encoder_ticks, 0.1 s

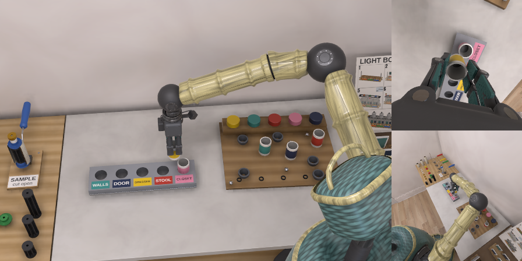R joints 120 18 56 90 -59 -69 -3, 791 6 145, -1 0 -100, -86 51 1, 40. Torso joints 549. Base. Camera -207 633 1551, 54 -39 -75, -59 -81 0
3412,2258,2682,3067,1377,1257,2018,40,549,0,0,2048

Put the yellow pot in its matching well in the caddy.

3387,2200,2699,3001,1383,1247,2022,35,550,0,0,2048
